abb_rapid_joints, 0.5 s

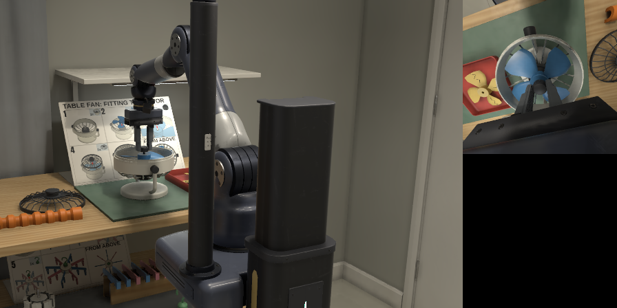R joints -3 46 59 0 76 -1, 618 33 1003, 0 0 -100, -8 100 0, 27. Torso joints 508. Base. Camera -1064 634 1416, 85 -46 -24, -47 -88 3
MoveAbsJ [-3.2,45.7,58.6,0.3,75.7,-1.4], vmax, fine, tool0;
g_MoveTo 26.8;
Set_torso [508.4];
Set_base [0.0,0.0,0.0];

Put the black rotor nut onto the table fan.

MoveAbsJ [-3.2,45.8,59.2,0.3,75.0,8.6], vmax, fine, tool0;
g_MoveTo 0.3;
Set_base [-0.1,0.0,0.0];
